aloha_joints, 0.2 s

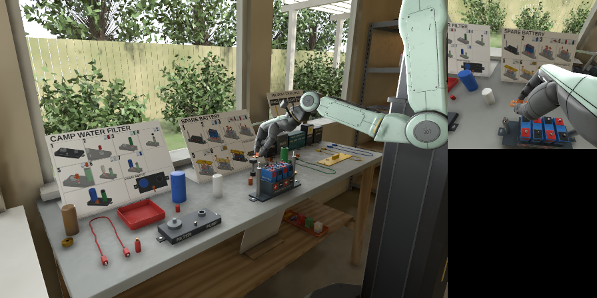R joints 65 -20 124 12 -60 29, 322 -323 171, 50 6 -86, 8 -100 -2, 3, tips 21 39 149, 22 69 150, 8 54 76, -14 51 67. Torso joints 757. Base. Camera 813 566 481, -35 -89 -28, -93 36 -1
[1.136, -0.345, 2.162, 0.205, -1.048, 0.507, 0.03, 0.021, 0.039, 0.149, 0.022, 0.069, 0.150, 0.008, 0.054, 0.076, -0.014, 0.051, 0.067, 0.757, 0.000, 0.000, 0.000]

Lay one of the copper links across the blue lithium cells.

[1.293, -0.374, 2.140, 0.370, -1.044, 0.270, 0.00, 0.023, 0.052, 0.145, 0.024, 0.056, 0.146, 0.008, 0.054, 0.077, -0.014, 0.052, 0.068, 0.757, 0.000, 0.000, 0.000]
